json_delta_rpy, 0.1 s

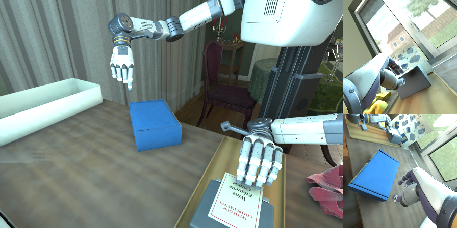R 597 -68 885, 0 0 -100, 9 100 0, 22, tips 15 21 125, 15 72 125, 6 43 74, -10 40 66, -21 39 60. L 413 376 811, 64 61 -47, -34 -32 -88, 14, tips 15 -31 124, 21 -59 126, 4 -61 125, -12 -61 122, -27 -63 109. Camera 632 576 1099, -26 -84 -47, -96 29 2

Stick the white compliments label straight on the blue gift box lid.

{"right": {"grip": 0.23}, "left": {"grip": 0.05, "thumb": {"thumb_x": 0.0, "thumb_y": -1.3, "thumb_z": 0.0}, "index": {"index_x": 0.0, "index_y": 2.1, "index_z": -0.4}, "middle": {"middle_x": 0.0, "middle_y": 1.7, "middle_z": 0.0}, "ring": {"ring_x": 0.0, "ring_y": 1.7, "ring_z": 0.0}, "little": {"little_x": 0.2, "little_y": 1.6, "little_z": 0.0}}}
